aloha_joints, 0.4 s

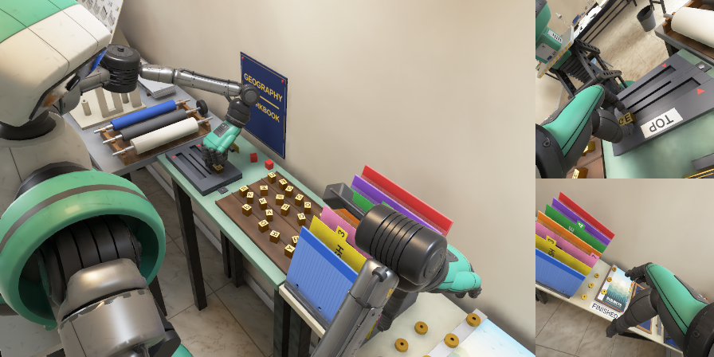R joints -8 64 53 120 75 -97 8, 380 -459 1093, 0 0 -100, 100 0 0, 96, tips 15 -12 123, 21 106 124, 4 106 125, -13 107 122, -28 104 102. L joints 86 38 -98 69 108 -105 -145, 459 247 836, -2 1 -100, 100 5 -2, 8, tips 15 -31 124, 15 -63 125, 6 -45 63, -10 -42 56, -22 -42 51. Torso joints 256. Base. Camera 24 -621 1585, 44 63 -64, 82 -58 0
[1.499, 0.656, -1.718, 1.199, 1.892, -1.839, -2.536, 0.09, 0.015, -0.031, 0.124, 0.015, -0.063, 0.125, 0.006, -0.045, 0.063, -0.010, -0.042, 0.056, -0.022, -0.042, 0.051, -0.133, 1.111, 0.919, 2.095, 1.314, -1.691, 0.145, 1.00, 0.015, -0.012, 0.123, 0.021, 0.106, 0.124, 0.004, 0.106, 0.125, -0.013, 0.107, 0.122, -0.028, 0.104, 0.102, 0.256, 0.000, 0.000, 0.000]

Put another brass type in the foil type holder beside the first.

[1.499, 0.656, -1.718, 1.200, 1.892, -1.839, -2.536, 0.14, 0.015, -0.027, 0.124, 0.015, -0.065, 0.125, 0.006, -0.045, 0.063, -0.011, -0.042, 0.056, -0.021, -0.041, 0.051, -0.133, 1.111, 0.920, 2.095, 1.314, -1.692, 0.145, 1.00, 0.015, -0.012, 0.123, 0.021, 0.106, 0.124, 0.004, 0.106, 0.125, -0.013, 0.107, 0.122, -0.028, 0.104, 0.102, 0.256, 0.000, 0.000, 0.000]
